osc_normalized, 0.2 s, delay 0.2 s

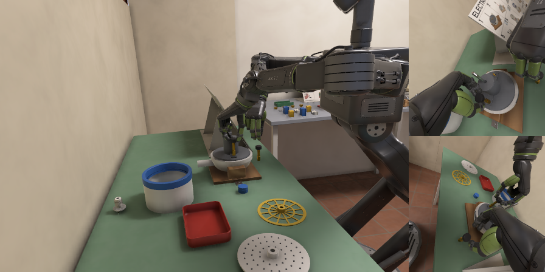R 376 -13 110, 0 0 -100, 45 90 0, 32, tips 15 23 124, 24 70 125, 6 71 125, -10 40 66, -22 39 60. L 483 115 149, 1 0 -100, -77 64 -1, 20, tips 15 -29 125, 24 -64 126, 6 -64 126, -10 -40 66, -22 -39 59. Base. Camera 535 1030 457, 5 -95 -31, -100 -3 -7

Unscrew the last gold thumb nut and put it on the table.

[0.000, 0.000, 0.000, 0.000, 0.000, 0.000, 0.33, 0.000, 0.000, 0.000, 0.000, 0.000, 0.000, 0.000, 0.000, 0.000, 0.000, 0.000, 0.000, 0.000, 0.000, 0.000, 0.000, 0.002, 0.001, 0.000, 0.000, -0.082, 0.94, 0.008, -0.071, -0.023, -0.006, 0.022, -0.005, 0.000, 0.032, -0.013, 0.000, 0.000, -0.020, 0.002, 0.001, -0.020, 0.000, 0.000, 0.000]
